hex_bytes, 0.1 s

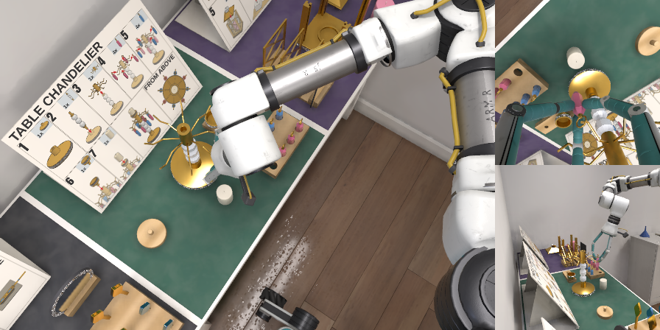R -60 910 333, -21 94 27, -95 -26 17, 13, tips 0 -11 199, 12 7 199, -12 7 199. Base. Camera 1078, -1 94 34, 100 1 0

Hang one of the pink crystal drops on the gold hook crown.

7FB81982E800800800FFF800800800800800800800800800800800800
